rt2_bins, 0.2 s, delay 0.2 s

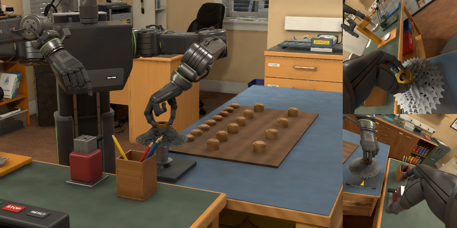R 510 -134 247, -11 27 -96, 92 39 0, 48, tips 12 -2 105, 12 80 105, 5 37 62, -8 34 55, -18 32 50. L 556 81 147, 1 0 -100, 33 94 0, 34, tips 14 -16 104, 20 -62 105, 5 -63 105, -9 -36 47, -18 -35 43. Base. Camera 1916 -417 557, -90 35 -26, 36 93 -1

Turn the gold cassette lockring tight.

0 128 128 128 128 128 128 103 128 128 128 128 128 128 128 128 128 128 128 128 128 128 128 128 128 127 128 127 194 139 129 131 128 128 125 128 128 125 128 128 128 128 128 128 128 128 128 128
